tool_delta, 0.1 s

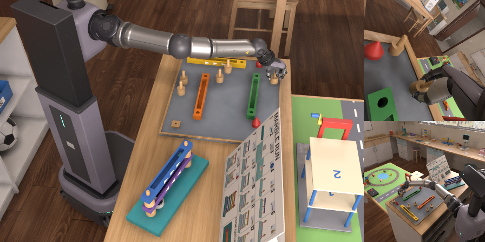R 340 1101 1328, 0 100 0, 97 0 26, 25, tips 14 20 105, 17 59 106, 3 56 106, -9 34 56. Base. Camera 1961, -2 71 70, 100 3 0

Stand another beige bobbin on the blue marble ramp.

R500499462500500500486t500519495i500492498m501493497 B500500500
